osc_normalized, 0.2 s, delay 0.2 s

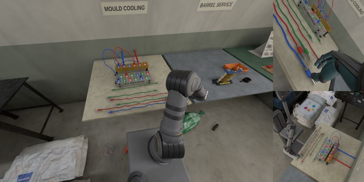R 384 -258 53, 6 -8 -100, 97 24 4, 21, tips 13 22 105, 20 56 105, 6 56 105. Base. Head -9 52. Camera 13 146 675, 62 -9 -78, -15 -99 0

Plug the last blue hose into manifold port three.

[0.007, 0.000, -0.113, -0.001, -0.001, 0.011, 0.47, 0.000, 0.000, 0.000, 0.000, 0.000, 0.000, 0.000, 0.000, 0.000, 0.000, 0.000, 0.000, 0.000, 0.000]
